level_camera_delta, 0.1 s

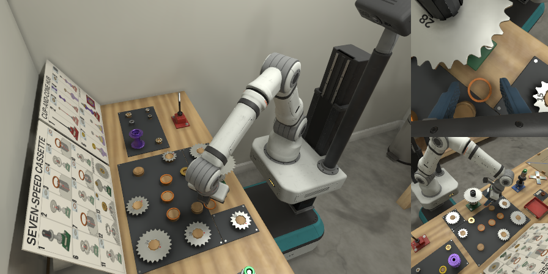R 39 715 534, 15 91 40, 90 5 -44, 58. Camera 762, 2 66 75, 100 -3 0

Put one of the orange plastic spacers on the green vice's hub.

R499503501
